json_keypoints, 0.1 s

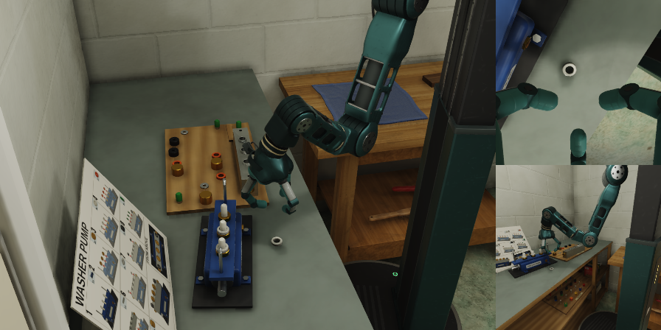R 343 253 119, -16 -2 -99, -98 -12 16, 48, tips 0 -32 136, 28 16 137, -28 16 137. Base. Camera 333 1253 934, 6 -82 -57, -100 -7 -2
{"arm": {"points": [362.5, 255.3, 237.6, 376.7, 257.0, 113.6, 309.8, 248.8, 124.7], "thumb": [0.0, -32.5, 136.2], "index": [28.2, 16.3, 136.6], "middle": [-28.0, 16.1, 136.8]}, "base": [0.0, 0.0, 0.000]}

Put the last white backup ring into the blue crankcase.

{"arm": {"points": [361.0, 256.0, 225.8, 378.2, 254.0, 102.2, 309.9, 253.6, 112.0], "thumb": [0.0, -32.4, 136.2], "index": [28.3, 16.6, 136.7], "middle": [-28.1, 16.5, 137.0]}, "base": [-0.1, 0.0, 0.000]}
